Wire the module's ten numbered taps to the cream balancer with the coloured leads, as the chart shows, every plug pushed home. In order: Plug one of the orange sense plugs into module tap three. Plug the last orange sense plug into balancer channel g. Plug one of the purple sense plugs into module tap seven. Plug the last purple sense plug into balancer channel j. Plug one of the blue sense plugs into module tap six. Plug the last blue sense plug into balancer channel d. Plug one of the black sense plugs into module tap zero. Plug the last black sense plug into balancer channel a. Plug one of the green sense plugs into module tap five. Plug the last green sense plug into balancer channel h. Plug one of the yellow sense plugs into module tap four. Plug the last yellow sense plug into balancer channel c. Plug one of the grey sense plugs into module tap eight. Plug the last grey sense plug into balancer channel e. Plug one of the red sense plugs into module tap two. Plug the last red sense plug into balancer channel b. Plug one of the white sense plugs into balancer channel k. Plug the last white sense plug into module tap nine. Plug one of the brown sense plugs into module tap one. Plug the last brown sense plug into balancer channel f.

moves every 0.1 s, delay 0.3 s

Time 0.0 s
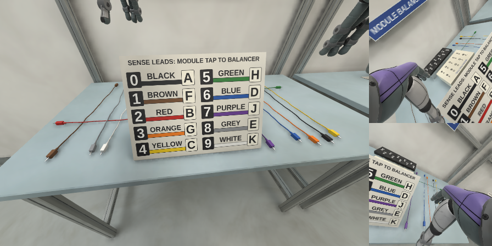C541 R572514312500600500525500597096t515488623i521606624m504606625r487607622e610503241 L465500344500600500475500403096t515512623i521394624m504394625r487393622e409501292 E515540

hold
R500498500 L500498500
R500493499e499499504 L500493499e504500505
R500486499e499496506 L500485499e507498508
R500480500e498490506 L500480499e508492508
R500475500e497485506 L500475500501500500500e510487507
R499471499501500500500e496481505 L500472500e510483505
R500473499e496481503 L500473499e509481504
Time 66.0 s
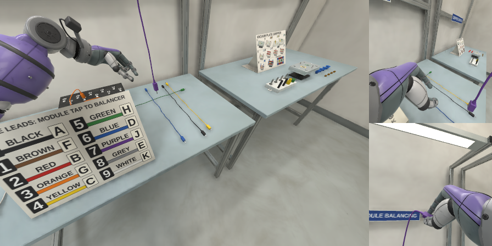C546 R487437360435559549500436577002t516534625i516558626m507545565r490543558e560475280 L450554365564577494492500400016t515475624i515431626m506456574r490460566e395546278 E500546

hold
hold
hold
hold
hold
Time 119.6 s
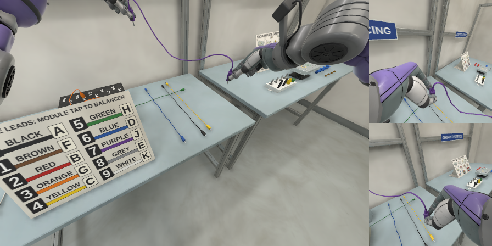C546 R539544346441577526540500592001t515536624i516558625m507545563r490543556e615517263 L456517384563577503501503400002t515467624i516444625m507455562r490457555e416523296 E500546

R466477518498487491500 L534498455500503510500e489499493
R466478519498487491500 L535498454499503510500
R466477518499487491500 L535495454499503509500
R465477518499487491500 L534496455500504509500
R465478518498488491500 L534496455500504509500
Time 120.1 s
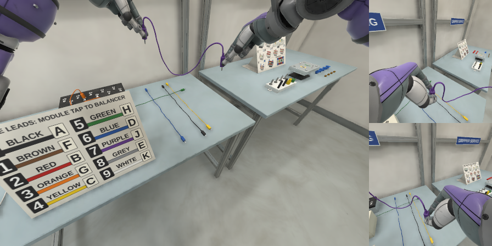C546 R527533353450586512522499598001t515536624i516558625m507545563r490543556e602507278 L471521364552586498497500400002t515467624i516444625m507455562r490457555e409526292 E500546

R467479517499488491500 L533497457499503509500
R474483513499490493500 L527497465499503508500
R483488508500494495500 L518498476500502505500
R491494504500497498500t503513496 L509498487500501503500
L503499496
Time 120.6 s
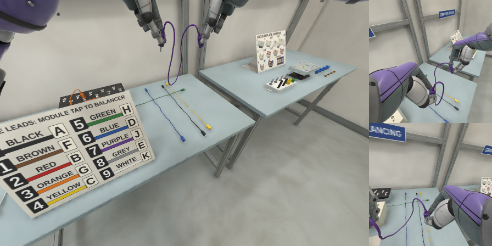C546 R510522361463593499499500600001t515536624i516558625m507545563r490543556e581499290 L487520341537593496492498400002t515467624i516444625m507455562r490457555e414521294 E500546

R500500501
hold
hold
hold
hold
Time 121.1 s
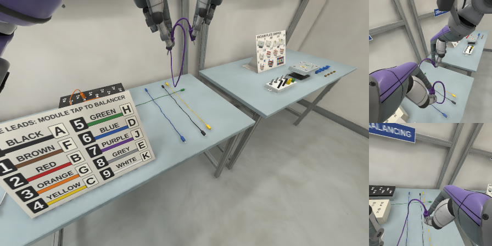C546 R507520363466594497495501600001t516536624i516558625m507545563r490543556e578498291 L491520337533594495491498400002t515467624i516444625m507455562r490457555e415520294 E500546

hold
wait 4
B501501501
Rt501514495 B505505503
B511510506
B516515509
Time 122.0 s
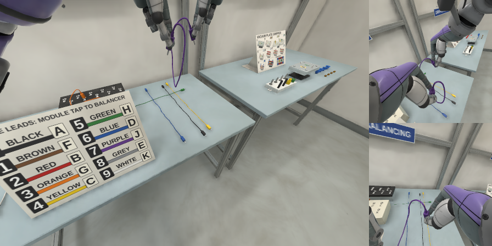C546 R507520363465594497495501600001t516536624i516558625m507545563r490543556e578498291 L491520337533594495491498400002t515467624i516444625m507455562r490457555e415520295 E500546

B521520512
B526524515
B531529517
B534532519
B537535521
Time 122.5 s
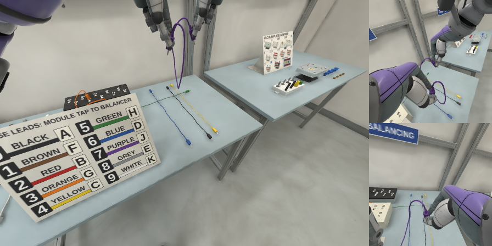C546 R507520363465594497495501600001t515536624i516558625m507545563r490543556e578498291 L490520337533594495491498400002t515467624i516444625m507455562r490457555e415520294 E500546

B540538523
R499500500 B541539524
B542540524
B541539524
B540539523
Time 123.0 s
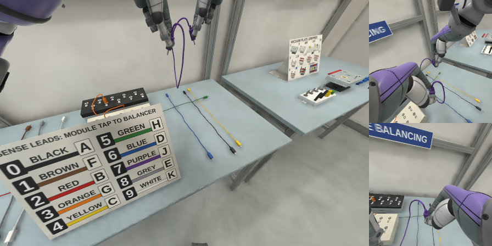C546 R507520363465594497495501600001t515536624i516558625m507545563r490543556e578498291 L490519337533594495491498400002t515467624i516444625m507455562r490457555e415520295 E500546

B540539523
B538536522
B535533521
B531530518
B527526515
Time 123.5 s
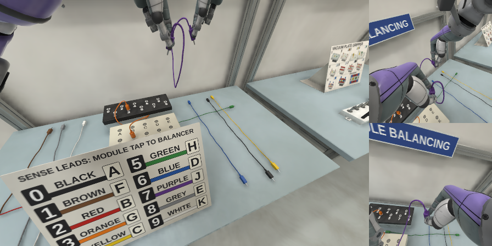C546 R507520363466594497495501600001t515536624i516558625m507545563r490543556e575498293 L491520337534594495491498400002t515467624i516444625m507455562r490457555e413520296 E500546

B523521513
B518516510
B512511507
L502500498500500500500 B506506504
hold
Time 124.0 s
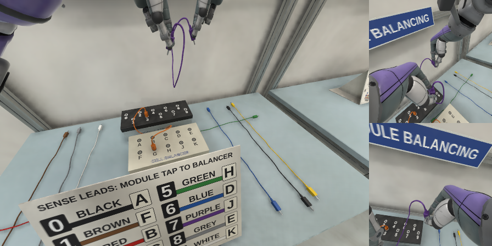C546 R507520363466594497495501600001t515536624i516558625m507545563r490543556e577498292 L491520337534594495491498400002t515467624i516444625m507455562r490457555e415520295 E500546

L501499498
hold
hold
hold
hold
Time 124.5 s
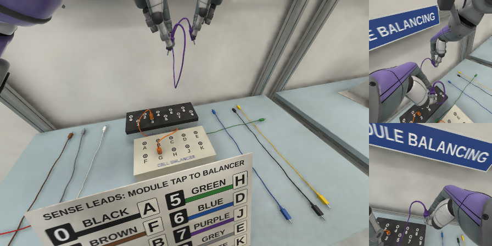C546 R507520363466594497495501600001t515536624i516558625m507545563r490543556e578498291 L491520337534594495491498400002t515467624i516444625m507455562r490457555e415520295 E500546

hold
hold
hold
hold
hold
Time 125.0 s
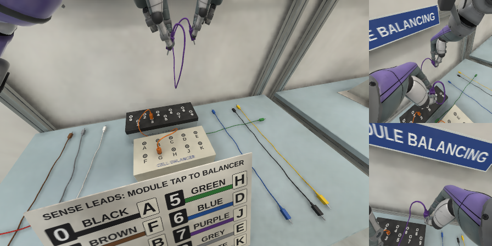C546 R507520363465594497495501600001t515536624i516558625m507545563r490543556e578498291 L490520337534594495491498400002t515467624i516444625m507455562r490457555e415520295 E500546

hold
hold
hold
R498509501500499502500 L501508497500501498500
R495520502500498504500 L503519493499502496500
